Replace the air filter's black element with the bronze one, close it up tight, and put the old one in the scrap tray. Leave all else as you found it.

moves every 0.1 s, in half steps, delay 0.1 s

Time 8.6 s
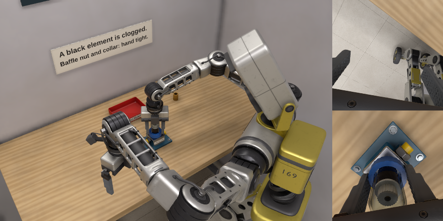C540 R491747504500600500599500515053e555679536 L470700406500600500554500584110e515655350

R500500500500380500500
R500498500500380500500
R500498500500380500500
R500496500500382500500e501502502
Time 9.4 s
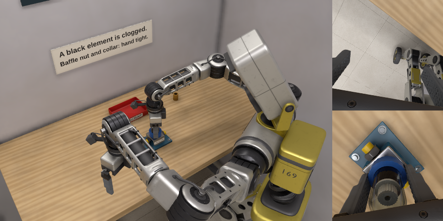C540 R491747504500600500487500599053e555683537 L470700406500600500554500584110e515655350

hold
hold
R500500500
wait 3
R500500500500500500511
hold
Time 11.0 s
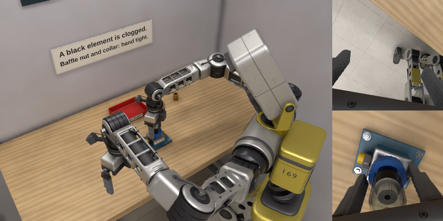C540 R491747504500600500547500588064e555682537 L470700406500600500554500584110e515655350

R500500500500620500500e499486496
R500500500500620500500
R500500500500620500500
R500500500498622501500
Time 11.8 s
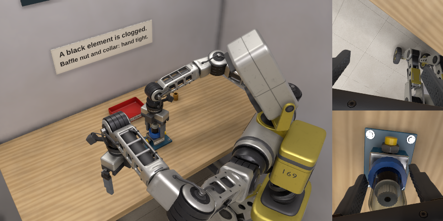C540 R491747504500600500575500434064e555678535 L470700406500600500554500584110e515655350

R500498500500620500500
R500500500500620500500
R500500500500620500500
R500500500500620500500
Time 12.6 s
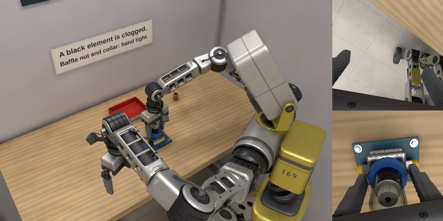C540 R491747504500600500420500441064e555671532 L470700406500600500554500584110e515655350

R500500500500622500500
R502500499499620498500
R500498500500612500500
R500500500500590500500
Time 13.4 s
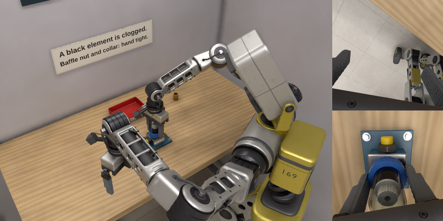C540 R491747504500600500427500568054e554665528 L470700406500600500554500584110e515655351

R502500499499482498490
R502500499500436500490
R502500499500396500500
R502500499500380500500e500516513
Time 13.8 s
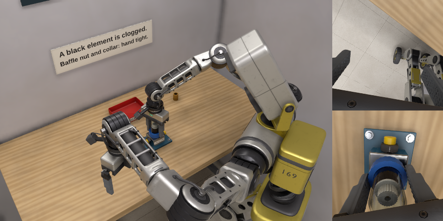C540 R491747504500600500415500552054e554666529 L470700406500600500554500584110e515655351

R502500499500378500500
R502500499500378500500
R502500499500378500500
R502500499500378500500
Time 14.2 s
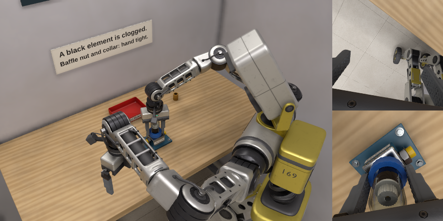C540 R491747504500600500406500467054e554670531 L470700406500600500554500584110e515655350

R502500499500378500500
R502500499500378500500
R502500499500378500500
R502500499500378500500e501508504
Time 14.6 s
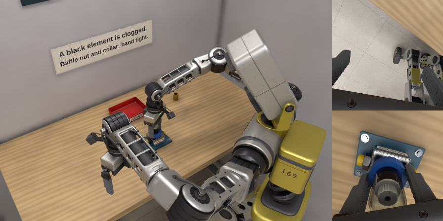C540 R491747504500600500467500406054e555674534 L470700406500600500554500584110e515655350

R502500499500378500500
R502500499500378500500
R502498499500378500500
R502498499500378500500
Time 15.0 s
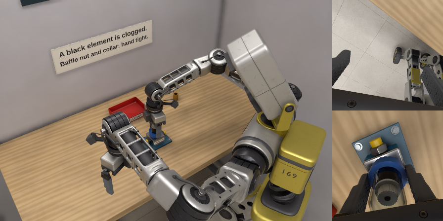C540 R491747504500600500553500415054e555676535 L470700406500600500554500584110e515655350

R502498499500378500500
R502500499500378500500
R502498499500378500500
R502498499500378500500
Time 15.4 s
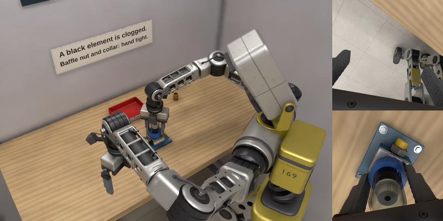C540 R491747504500600500599500489054e555680536 L470700406500600500554500584110e515655350

R502498499500378500500e501502502
R502498499500378500500
R502496499500378500500
R502496499500378500500
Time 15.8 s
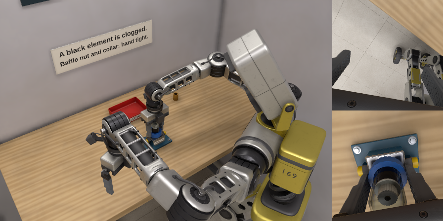C540 R491747504500600500571500571054e555681536 L470700406500600500554500584110e515655350

R502494499500382500500
R502494499500394500500
R502492499500418500500
R502492499500456500500
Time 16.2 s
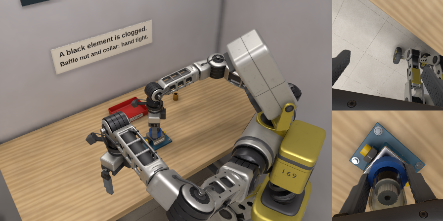C540 R491747504500600500493500600054e555683537 L470700406500600500554500584110e515655350

hold
hold
R502498499
hold
hold
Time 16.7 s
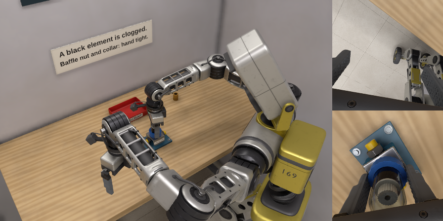C540 R491747504500600500474500597054e555684537 L470700406500600500554500584110e515655350

hold
R500500500
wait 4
R500500500500500500510
hold
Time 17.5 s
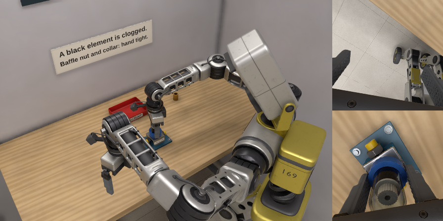C540 R491747504500600500474500597059e555684537 L470700406500600500554500584110e515655350

hold
hold
R500498500500522500500
R502498499500568500500
R502498499500606500500
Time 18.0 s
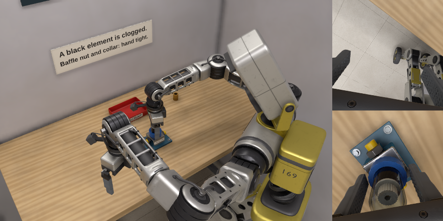C540 R491746504500600500480500598064e555684537 L470700406500600500554500584110e515655350

R500500500500618500500
R498500501500620500500
R500500500500620500500
R500500500500622500500e500486497
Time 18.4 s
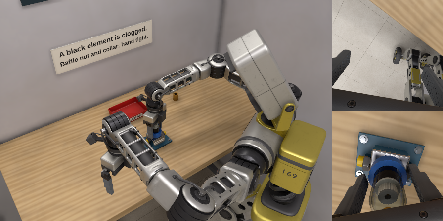C540 R491746504500600500559500581064e555683537 L470700406500600500554500584110e515655350

R500502500500622500500
R500500500500620500500
R500500500500620500500
R500500500500620500500
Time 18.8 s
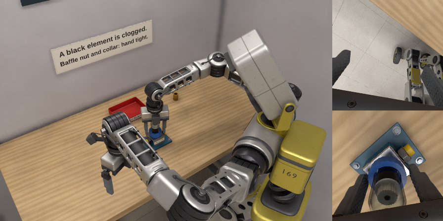C540 R491746504500600500600500504064e555680536 L470700406500600500554500584110e515655350

R500500500500620500500
R500500500500620500500
R500500500500620500500e501482494
R500500500500620500500
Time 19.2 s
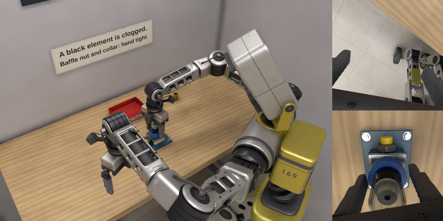C540 R491747504500600500565500424064e555679536 L470700406500600500554500584110e515655350

R502498499500620500500
R500500500500620500500
R500500500500620500500
R500500500500620500500
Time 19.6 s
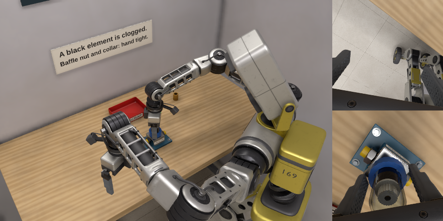C540 R491746504500600500482500402064e555675534 L470700406500600500554500584110e515655350

R500500500500620500500
R500500500500622500500
R500500500500622500500e497478487
R500500500499620498500
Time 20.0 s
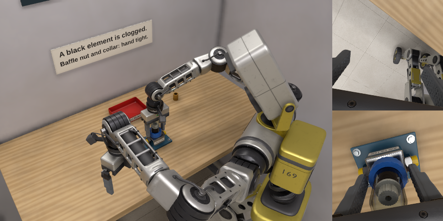C540 R491747504500600500412500453064e555673533 L470700406500600500554500584110e515655350

R500500500499620498500
R500500500500614500500
R500500500502602499500
R500498500500576500460
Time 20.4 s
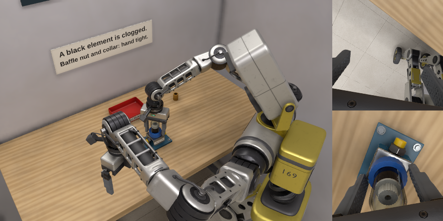C540 R491747504500600500408500538064e554668531 L470700406500600500554500584110e515655350

R500500500500538500460
R502500499499510498460
R502500499500500500490
R502500499500476500490
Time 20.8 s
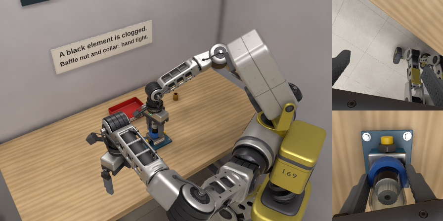C540 R491746504500600500426500568054e554667529 L470700406500600500554500584110e515655350

R502500499499430498490
R502500499500394500500
R502500499500382500500
R502500499500380500500
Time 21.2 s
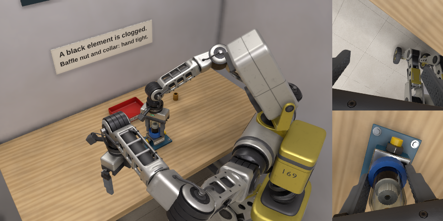C540 R491746504500600500404500529054e554669531 L470700406500600500554500584110e515655350

R502500499500378500500
R502500499500378500500
R502500499500380500500
R502500499500380500500
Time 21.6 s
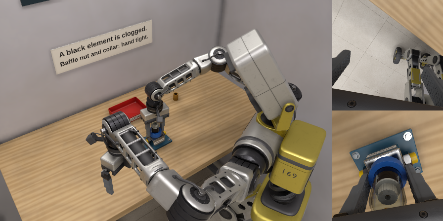C540 R491746504500600500418500443054e555673533 L470700406500600500554500584110e515655350

R502500499500380500500e501510504
R502500499500378500500
R502500499500378500500
R502500499500380500500
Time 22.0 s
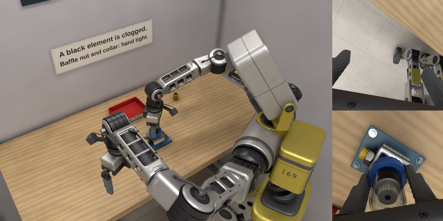C540 R491746504500600500493500400054e555676535 L470700406500600500554500584110e515655350

R502500499500380500500
R502500499500380500500
R502500499500380500500
R502500499500378500500e498506501
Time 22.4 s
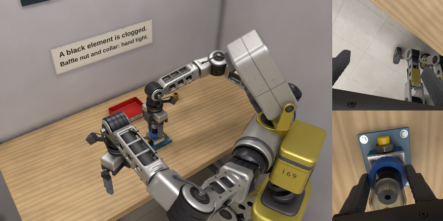C540 R491746504500600500573500432054e555679536 L470700406500600500554500584110e515655350

R502500499498378501500
R502500499498380501500
R502500499500380500500
R502500499500380500500
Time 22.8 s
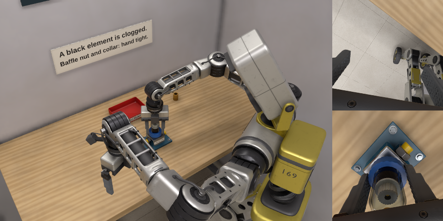C540 R491746504500600500599500515054e555681536 L470700406500600500554500584110e515655350

R502498499500378500500
R502498499500378500500
R502496499500380500500
R502496499500386500500
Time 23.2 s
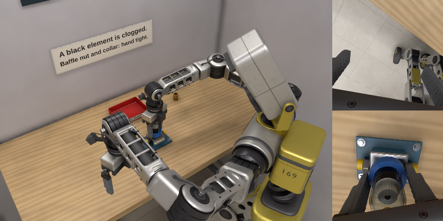C540 R491746504500600500550500587054e555683537 L470700406500600500554500584110e515655350

R502494499500396500500e500498500
R502494499500422500500
R502494499500460500500
hold
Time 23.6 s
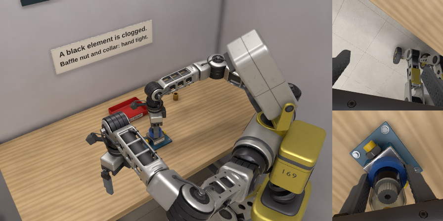C540 R491746504500600500478500598054e555684537 L469700406500600500554500584110e515655350

hold
R502500499500500500500
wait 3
R500500500500500500500
hold
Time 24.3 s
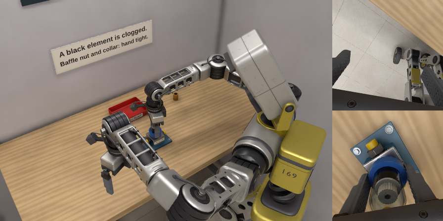C540 R491746504500600500472500596054e555684537 L470700406500600500554500584110e515655350

hold
hold
hold
R500500500500500500510
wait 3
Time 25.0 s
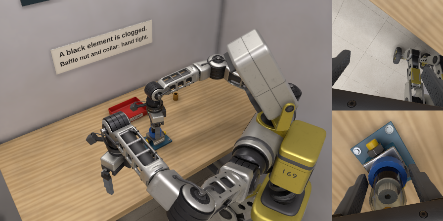C540 R491746504500600500472500596064e555684537 L470700406500600500554500584110e515655350

R500500500500514500500
R502498499500536500500
R502498499500564500500
R500500500500594500500
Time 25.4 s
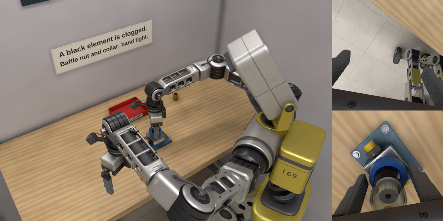C540 R491746504500600500491500600064e555684537 L470700406500600500554500584110e515655350

R500502500500614500500
R500500500500620500500
R500500500500620500500
R500500500500620500500
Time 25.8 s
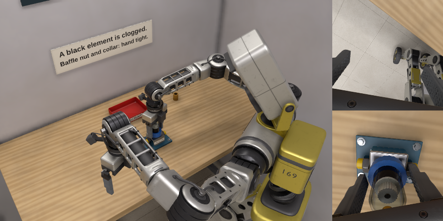C540 R491746504500600500567500574064e555683537 L470700406500600500554500584110e515655350

R500500500500620500500e502488499
R500500500500620500500
R500500500500620500500
R500500500500620500500
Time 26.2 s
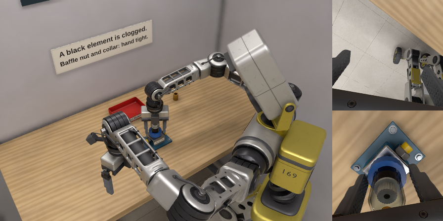C540 R491746504500600500600500494064e555681536 L470700406500600500554500584110e515655350

R500500500500606500500
R500500500500578500500
R500500500500548500460
R500500500500522500460
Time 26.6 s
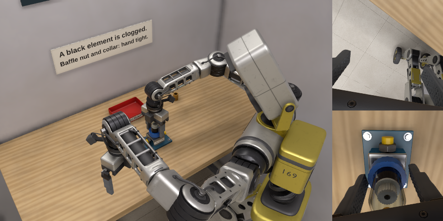C540 R491746504500600500573500432063e555680536 L470700406500600500554500584110e515655350

R502500499500504500460
R502500499500498500490
R502500499500488500490
R502500499500466500490e499498498
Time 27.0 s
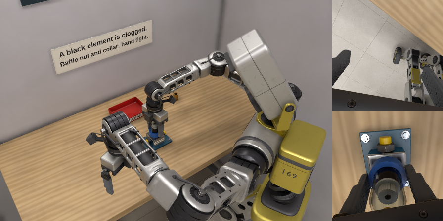C540 R491746504500600500570500429054e555680536 L470700406500600500554500584110e515655350

R502500499500436500500
R502500499500404500500
R502500499500386500500
R502500499500380500500
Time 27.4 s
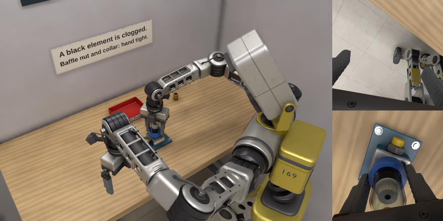C540 R491746504500600500597500475054e555680536 L470700406500600500554500584110e515655350

R502500499500378500500
R502500499498378501500
R502500499498378501500
R502498499500378500500e501502502
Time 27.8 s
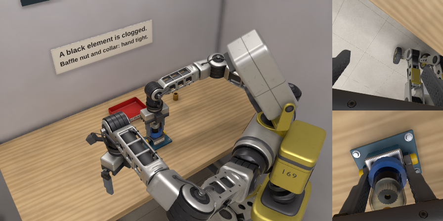C540 R491746504500600500580500560054e555683537 L470700406500600500554500584110e515655350

R502498499500380500500
R502496499498380501500
R502496499500394500500
R502496499500420500500
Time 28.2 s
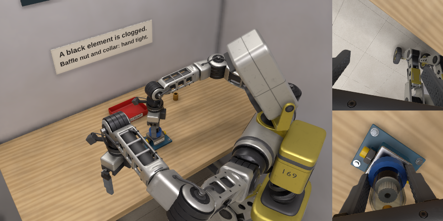C540 R491746504500600500504500600054e555684537 L470700406500600500554500584110e515655350

R502498499499452498500
R500500500499480498500
R500500500
hold
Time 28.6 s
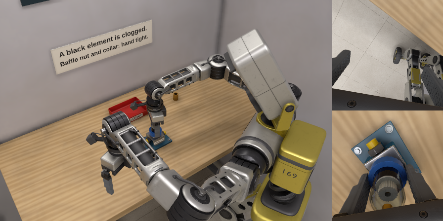C540 R491745504500600500474500597054e555684537 L470700406500600500554500584110e515655350

R500500500500500500500
R500502500
R500504500
R500504500500500500510
R502502499500500500509
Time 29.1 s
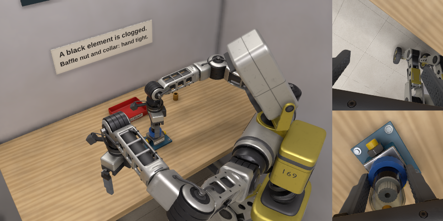C540 R491746504500600500474500597054e555684537 L470700406500600500554500584110e515655350

R500500500
hold
R498492501500500500497
R500480500
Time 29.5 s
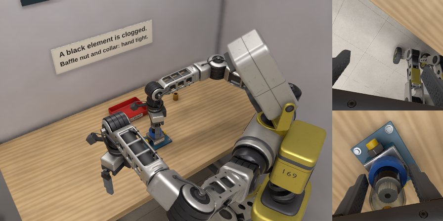C540 R491746504500600500474500597060e555685537 L470700406500600500554500584110e515655350

R500472500500500500496
R500470500
R500476500
R500486500
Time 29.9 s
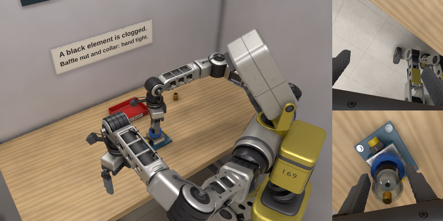C540 R491740504500600500474500597056e555682537 L470700406500600500554500584110e515655350

R500496500500500500477
hold
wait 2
R500496500500500500494
R500486500
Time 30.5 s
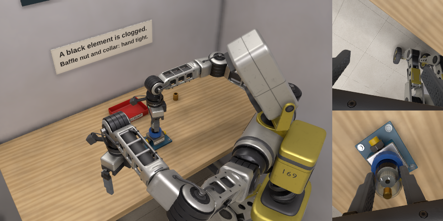C540 R491739504500600500474500597037e555681537 L470700406500600500554500584110e515655350

R500476500500510500500
R500468500500528500500
R500448500500552500500
R500422500500580500500e504452489
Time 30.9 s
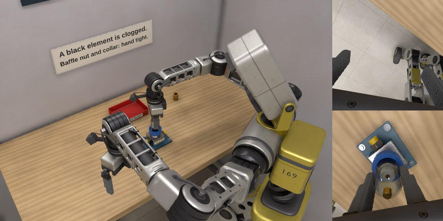C540 R491734504500600500483500599037e556679537 L470700406500600500554500584110e515655350

R506410498500598500500e509442488
R516414498500604500500e514446495
R533442497499606498500e523458510
R554482494499606498500e535470529
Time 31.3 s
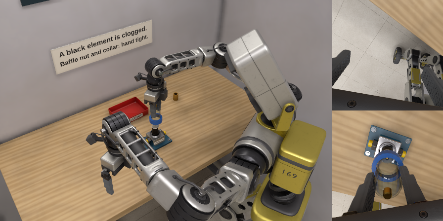C540 R493717504500600500548500588037e558668535 L470700406500600500554500584110e515655350

R572520492500606500500
R584548491500606500500
R585564490499606498500
R583572489499606498500
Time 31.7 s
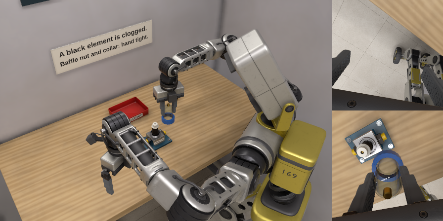C540 R507719502499600500596501527037e567664544 L470700406500600500554500584110e515655350

R567582492499608498500e525502523
R544596494499608498500e506510511
R520594497500606500500e490518500
R509582498502604499500e484518495
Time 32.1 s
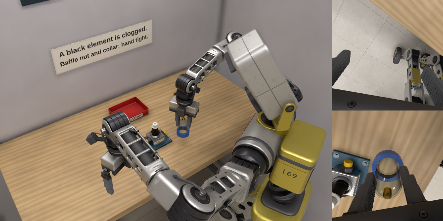C540 R521737501500600500587500451037e572665549 L470700406500600500554500584110e515655350

R503558500500590500500e485516494
R500534500500564500500e491508495
R500518500500538500500
hold
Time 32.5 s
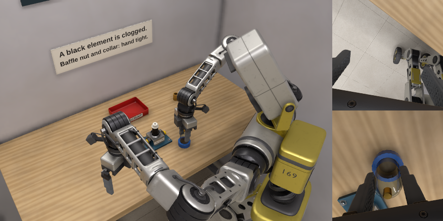C540 R522751500500600500540500408037e569668548 L470700406500600500554500584110e515655350

hold
hold
R500500500500500500517
hold
